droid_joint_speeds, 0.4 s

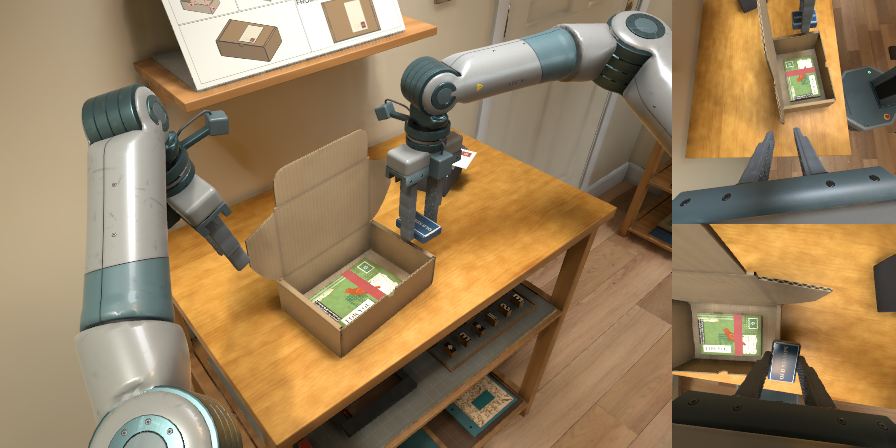R joints 116 32 -104 99 -68 87 -107, 597 -151 106, -1 0 -100, -16 -99 0, 47. L joints 97 26 -66 64 100 -105 -51, 721 158 181, -2 -34 -94, -100 8 0, 36. Torso joints 530. Base. Camera 224 455 668, 54 -57 -62, -74 -67 -3

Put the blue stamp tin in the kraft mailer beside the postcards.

[-0.07, -0.49, 0.08, -0.34, 0.01, -0.01, 0.06, 0.71, 0.00, 0.00, 0.00, 0.00, 0.00, 0.00, 0.00, 0.72, -0.002, 0.000, 0.000, 0.000]
